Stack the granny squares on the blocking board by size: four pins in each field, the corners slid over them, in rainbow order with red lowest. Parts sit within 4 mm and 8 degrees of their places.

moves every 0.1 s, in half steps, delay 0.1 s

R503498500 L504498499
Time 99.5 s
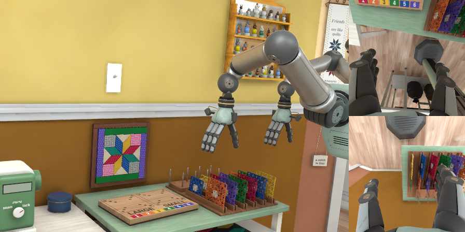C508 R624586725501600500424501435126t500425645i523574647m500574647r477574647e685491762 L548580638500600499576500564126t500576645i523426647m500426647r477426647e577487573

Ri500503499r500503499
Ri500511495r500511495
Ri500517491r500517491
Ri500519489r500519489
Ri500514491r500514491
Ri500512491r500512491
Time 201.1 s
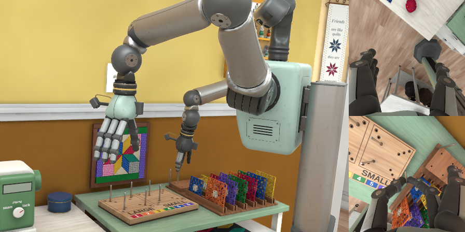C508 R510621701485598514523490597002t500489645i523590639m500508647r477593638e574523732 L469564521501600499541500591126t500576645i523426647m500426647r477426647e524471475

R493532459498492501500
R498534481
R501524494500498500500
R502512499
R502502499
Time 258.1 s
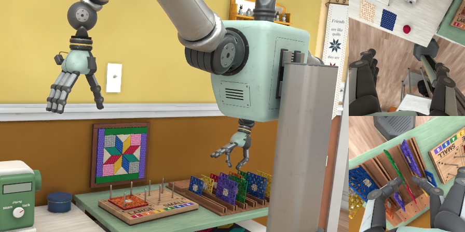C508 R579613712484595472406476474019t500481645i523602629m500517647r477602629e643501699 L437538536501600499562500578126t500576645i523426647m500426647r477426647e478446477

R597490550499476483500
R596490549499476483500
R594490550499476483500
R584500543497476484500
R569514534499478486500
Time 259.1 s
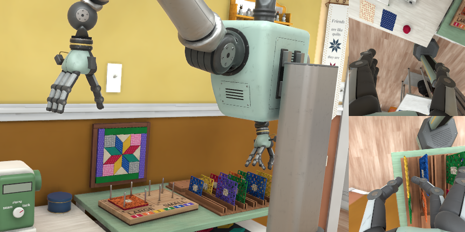C508 R612620730516594470418496443019t500481645i523602629m500517647r477602629e635510702 L437538536501600499562500578126t500576645i523426647m500426647r477426647e478446477

R500502497
hold
hold
hold
hold
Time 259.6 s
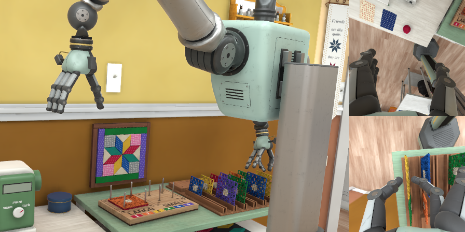C508 R612620730517594470418496443019t500481645i523602629m500517647r477602629e635510702 L437538536501600499562500578126t500576645i523426647m500426647r477426647e478446477

R500498497
hold
R502498496
hold
R500498497
hold
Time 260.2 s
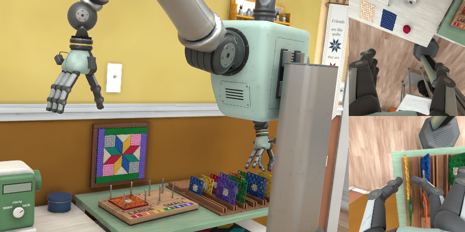C508 R612620729517594470418496443019t500481645i523602629m500517647r477602629e635510702 L437538536501600499562500578126t500576645i523426647m500426647r477426647e478446477

hold
R499506498
R499516498499500498500
R499530498e480516504
R499542498e477520506
R499544498
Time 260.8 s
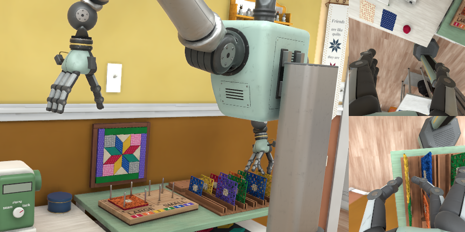C508 R611627729517594469418496443019t500481645i523602629m500517647r477602629e631514704 L437538536501600499562500578126t500576645i523426647m500426647r477426647e478446477

R502540499t500502500m500498500
R502530499t500505500m500495500
R500518497
R500508497t500505500m500495500
Rt500505500m500495500
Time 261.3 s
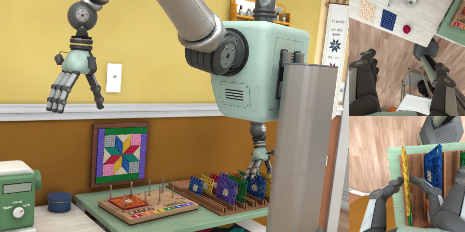C508 R611634729517594469418496443010t500486645i523602629m500513647r477602629e627519704 L437538536501600499562500578126t500576645i523426647m500426647r477426647e478446477

Rt500505500m500495500
Rt500505500m500495500
Rt500501500m500499500
Rt500505498i500498501m500492496r500499501
Rt500509495i500494505m500484492r500496504
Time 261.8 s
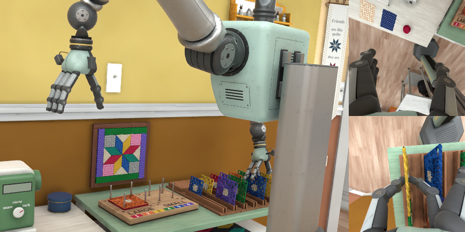C508 R611634729517594469418496443003t500489645i523601630m500509647r477602630e627519704 L437538536501600499562500578126t500576645i523426647m500426647r477426647e478446477

R502488499t500512494i500494505m500480490r500493506
R503474497i500494505r500493506
R503454497501502502500t500512495i500494505r500493505
R502436499502504506500i500493505r500493505
R503418497503510513500i500493504r500494504
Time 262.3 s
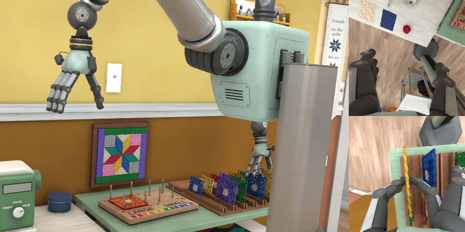C508 R611623730514594470417495445001t500490644i523592638m500509646r477592638e633512703 L437538536501600499562500578126t500576645i523426647m500426647r477426647e478446477

R505406496502514519500i500493504r500493504
R506398498503516523500i500493504r500494504
R502398496502518524500i500493504r500494504
R491412489502518524500i500493504r500494503
R475432485502518524500i500494503r500498501
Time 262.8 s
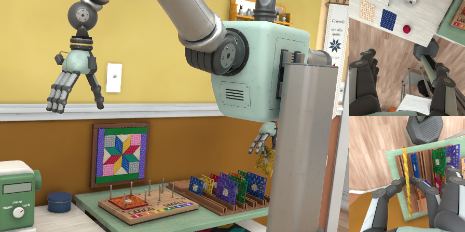C508 R611599729491596472412480457001t500490645i523582643m500509646r477584643e650491694 L437538535501600499562500578126t500576645i523426647m500426647r477426647e478446477

R453462476500518523500
R432488467502518522500i500497501r500498501
R420504459503518523500
R411512454504518525500
R410516452504518525500
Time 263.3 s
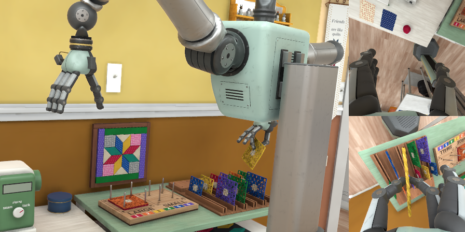C508 R588596718464591479413460473001t500490645i523578645m500509646r477581644e656484688 L437538536501600499562500578126t500576645i523426647m500426647r477426647e478446477

R408516453503520526500
R410516455502518524500
R408518456503518523500
R408518456504518525500
R405518453504518525500
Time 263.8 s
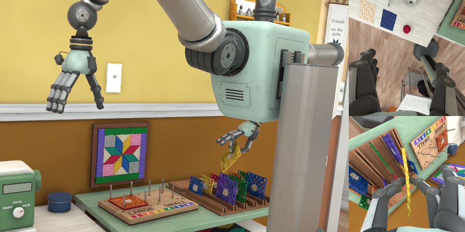C508 R565600707444582488419443486001t500490645i523578645m500509646r477581644e655488690 L437538535501600499562500578126t500576645i523426647m500426647r477426647e478446477

R408518453504520525500
R407518452504520525500
R408518453504518525500
R407518452503518523500
R407518452503518523500
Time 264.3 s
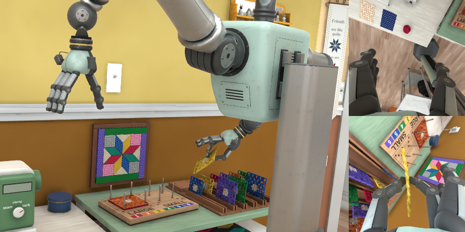C508 R538604695426568502432426498001t500490645i523578645m500509646r477581644e646501697 L437538535501600499562500578126t500576645i523426647m500426647r477426647e478446477

R408520453504518525500e433582528
R404520451504518525500e425594522
R405516453506518523500e424600510
R409520450503518523500e418608497
R407518452504518525500
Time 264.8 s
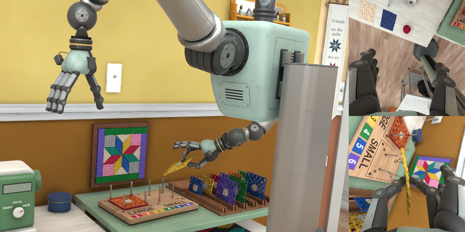C508 R512609683415550517450413506001t500490645i523578645m500509646r477581644e626527701 L437538535501600499562500578126t500576645i523426647m500426647r477426647e478446477

R406518450504520525500
R406518450506520523500
R404518451505518522500e404608439
R404518451503518523500e401598428
R405516453504518525500e402590414
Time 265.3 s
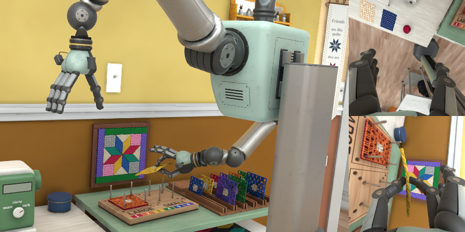C508 R486614670411530534472405510001t500490645i523578645m500509646r477581644e601556687 L437538535501600499562500578126t500576645i523426647m500426647r477426647e478446477

R410518455504518525500e405580402
R425530461504516520500e415564399
R441540468503514516500e427552400
R465544482503512513500e446536415
R488542492502508509500
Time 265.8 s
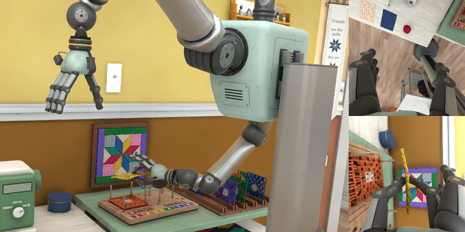C508 R467622661413513548491401510001t500490645i523578645m500509646r477581644e581573662 L437538535501600499562500578126t500576645i523426647m500426647r477426647e478446477

R499530498499504506500
R503516500
R503506500
hold
hold
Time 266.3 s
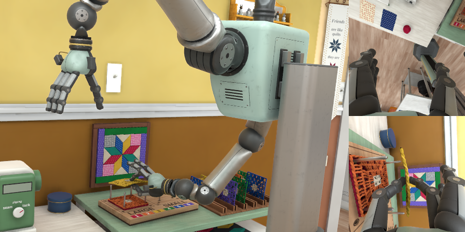C508 R466627661414511549494401511001t500490645i523578645m500509646r477581644e578574656 L437538535501600499562500578126t500576645i523426647m500426647r477426647e478446477

hold
hold
hold
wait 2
R504498505
hold
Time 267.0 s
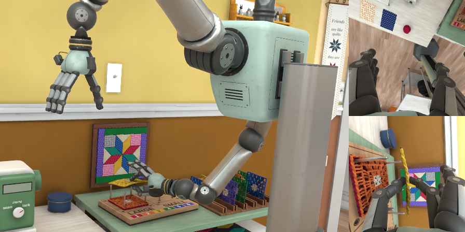C508 R466627661414511549494401511001t500490645i523578645m500509646r477581644e578574656 L437538535501600499562500578126t500576645i523426647m500426647r477426647e478446477

hold
hold
R504506499504500505500
R504512499509500508500
R504516499512498511500
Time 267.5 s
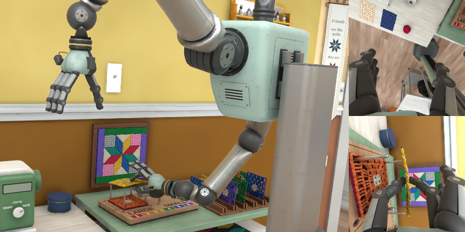C508 R466629661413505549498400506001t500490645i523578645m500509646r477581644e577575653 L437538535501600499562500578126t500576645i523426647m500426647r477426647e478446477

R504518499513498513500
R504520499
R504518499
R504516502497500500500
R504516502495500497500
